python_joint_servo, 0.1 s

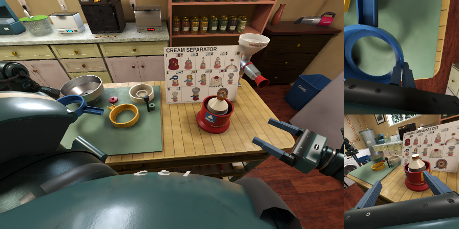R joints 76 65 -102 115 10 20 -121, 443 -93 196, 31 93 -17, 95 -32 0, 99. L joints 88 125 -98 102 -91 80 -96, 152 630 120, 0 0 -100, -96 -29 0, 5. Torso joints 443. Base. Head 31 48. Camera 97 40 529, 58 34 -74, 51 -86 0
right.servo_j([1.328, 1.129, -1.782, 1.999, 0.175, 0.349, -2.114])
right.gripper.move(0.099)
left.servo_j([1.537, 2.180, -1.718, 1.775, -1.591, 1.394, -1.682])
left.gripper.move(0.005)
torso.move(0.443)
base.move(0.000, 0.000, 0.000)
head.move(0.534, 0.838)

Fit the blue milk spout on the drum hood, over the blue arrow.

right.servo_j([1.329, 1.129, -1.783, 2.000, 0.174, 0.348, -2.113])
left.servo_j([1.514, 2.133, -1.661, 1.888, -1.580, 1.426, -1.679])
left.gripper.move(0.000)
head.move(0.533, 0.838)
